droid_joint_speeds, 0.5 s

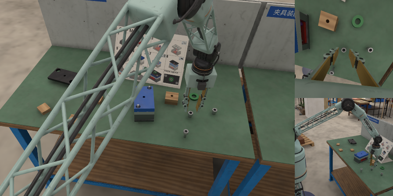R joints 26 56 85 1 39 -37, 831 -385 80, -1 1 -100, 19 -98 -1, 48. Torso joints 253. Base. Camera 10 -265 943, 69 9 -71, 15 -99 2

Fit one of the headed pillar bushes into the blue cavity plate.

[0.00, 0.01, 0.00, 0.00, -0.01, 0.00, 0.73, 0.000, 0.000, 0.000, 0.000]
